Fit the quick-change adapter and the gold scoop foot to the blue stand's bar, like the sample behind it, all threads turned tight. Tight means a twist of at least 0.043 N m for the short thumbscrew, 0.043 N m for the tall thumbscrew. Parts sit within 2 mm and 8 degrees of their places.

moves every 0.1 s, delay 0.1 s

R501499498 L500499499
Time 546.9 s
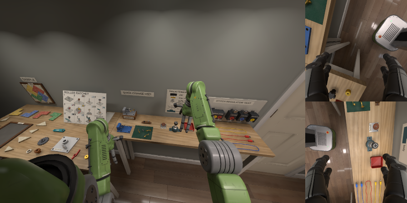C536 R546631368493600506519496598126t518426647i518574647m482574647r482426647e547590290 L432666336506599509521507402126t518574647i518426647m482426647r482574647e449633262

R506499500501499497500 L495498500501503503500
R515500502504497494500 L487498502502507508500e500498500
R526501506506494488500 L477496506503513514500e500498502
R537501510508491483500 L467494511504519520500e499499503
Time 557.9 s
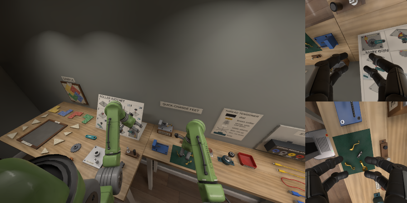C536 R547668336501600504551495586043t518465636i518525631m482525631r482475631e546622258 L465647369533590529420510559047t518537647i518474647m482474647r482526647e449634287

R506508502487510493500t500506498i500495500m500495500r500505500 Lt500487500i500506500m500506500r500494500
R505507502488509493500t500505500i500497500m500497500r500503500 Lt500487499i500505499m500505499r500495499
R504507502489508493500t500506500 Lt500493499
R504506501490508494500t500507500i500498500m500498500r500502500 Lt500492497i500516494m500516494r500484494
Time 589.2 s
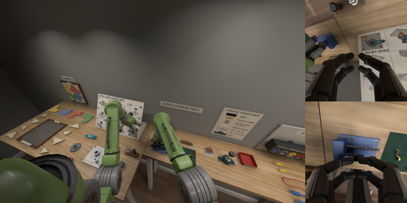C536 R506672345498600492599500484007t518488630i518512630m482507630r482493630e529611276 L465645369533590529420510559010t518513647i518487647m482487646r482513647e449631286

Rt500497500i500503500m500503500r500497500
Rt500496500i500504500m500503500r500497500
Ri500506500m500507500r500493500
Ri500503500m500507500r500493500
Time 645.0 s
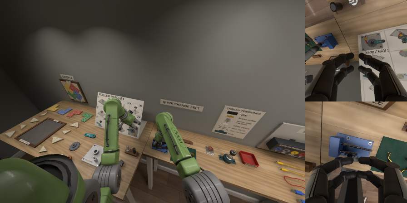C536 R510666344500600500600500494010t519487630i518513630m482508631r482492631e532603270 L465642369533590529420510559010t518513647i518487647m482487646r482513647e449627286

Ri500506500m500508500r500492500
Rt500499500i500504500
Ri500500501
Rt500501501i500498500
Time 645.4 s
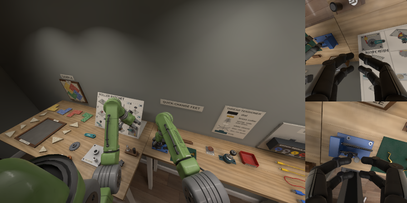C536 R510666344500600500600500495019t519483630i518519630m482515631r482485631e532603270 L465642369533590529420510559010t518513647i518487647m482487646r482513647e449627286

R502499499501493500500
R504499499501482500500
R506499500500467500500
R507499501500455500500
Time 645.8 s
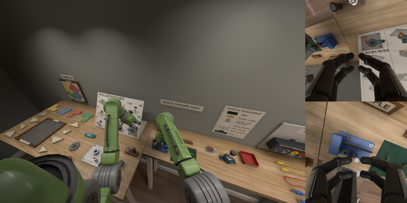C536 R511666344500600501599500512017t519484631i518517631m482516631r482484631e532603269 L465642369533590529420510559010t518513647i518487647m482487646r482513647e449627286

R508499502500446500500
R508499504500442500500
R507499505500440500500
R505499507500439500500
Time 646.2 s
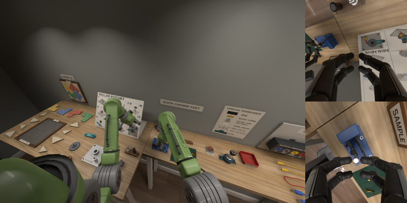C536 R514666346500600500563500578016t519484631i518517630m482516631r482484631e533606270 L465642369533590529420510559010t518513647i518487647m482487646r482513647e449627286

R503500507500440500500
R501500508500440500500
R500499507500440500500
R498499507500440500500
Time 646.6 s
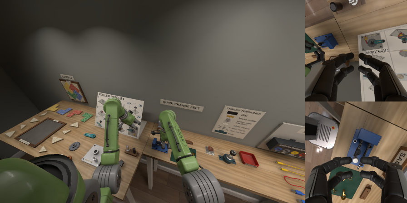C536 R515666349500600500482500598016t519484631i518517630m482516631r482484631e533609274 L465642369533590529420510559010t518513647i518487647m482487646r482513647e449627286

R496499506500439500500
R494499505500439500500
R493499504501440500500
R492499502501440500500
